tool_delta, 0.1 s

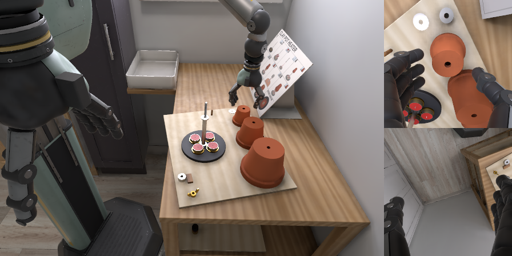R -156 233 208, 0 100 0, 30 0 95, 126, tips 0 -75 145, 23 74 147, 0 74 147, -23 74 147. L 224 531 801, 0 100 0, 91 0 -42, 69, tips 0 44 145, 23 -42 147, 0 -42 146, -23 -42 147. Base. Camera 642, 1 64 77, 100 -1 0

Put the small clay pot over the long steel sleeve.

R500500500t500500500i500500500m500500500 L499499503500500500499t500500500i500499500m500499500r500500500 B500500500
